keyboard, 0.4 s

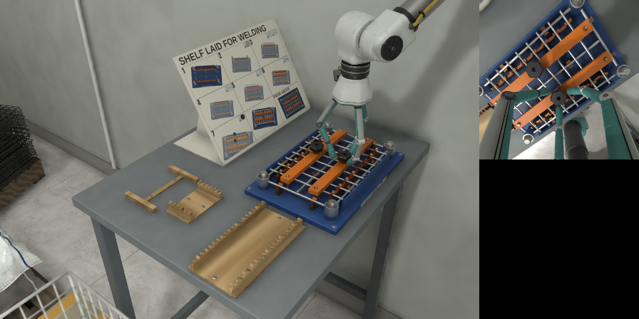R 232 566 876, 0 100 0, 95 0 -30, 39, tips 0 -26 200, 22 13 200, -23 13 199. Base. Camera 640, -2 55 84, 100 3 0

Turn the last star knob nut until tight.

> s1 e8 x23 thumb 0 6 0 index -6 -4 0 middle 4 -3 -1
